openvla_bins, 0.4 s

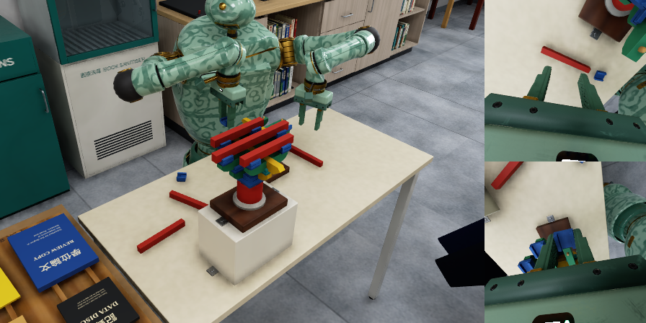R -46 -122 1276, -5 82 57, -62 -47 63, 28. L 219 -124 1397, -4 82 57, -83 -34 43, 45. Base. Camera 1642, 3 -82 -57

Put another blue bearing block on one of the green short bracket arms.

162 125 150 128 118 120 1 128 128 128 128 128 128 105 128 128 128
